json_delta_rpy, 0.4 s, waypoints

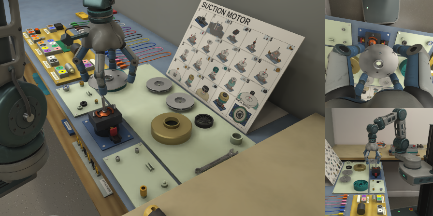R 416 -44 953, 1 0 -100, 75 67 0, 104, tips 0 -62 157, 62 0 157, 0 60 157, -61 0 157. Base. Camera 22 -642 1349, 58 57 -58, 71 -71 1

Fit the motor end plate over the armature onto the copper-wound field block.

{"arm": {"position": {"x": -40.7, "y": -23.2, "z": -3.9}, "rotation": {"roll": 0.4, "pitch": 0.7, "yaw": -1.8}, "grip": 0.55, "thumb": {"thumb_x": 0.0, "thumb_y": 11.1, "thumb_z": -0.2}, "index": {"index_x": -17.3, "index_y": 0.0, "index_z": -1.1}, "middle": {"middle_x": 0.0, "middle_y": -16.6, "middle_z": -1.9}, "ring": {"ring_x": 16.5, "ring_y": 0.0, "ring_z": -1.8}}}
